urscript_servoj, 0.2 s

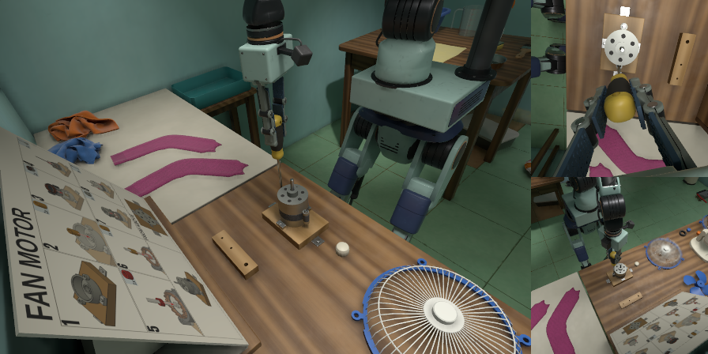R joints -12 15 -22 118 10 49 -126, 433 -47 1009, 0 3 -100, 94 34 1, 31. Torso joints 381. Base. Camera 789 385 1338, -46 -63 -63, -76 65 -10
servoj([-0.2039, 0.2634, -0.3845, 2.0510, 0.1676, 0.8531, -2.1999])
rq_move(199)
set_torso([0.381])
set_base([0.000, 0.000, 0.0000])

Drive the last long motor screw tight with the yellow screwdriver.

servoj([-0.1171, 0.2627, -0.2824, 2.0393, 0.1288, 0.8625, -2.6795])
rq_move(217)
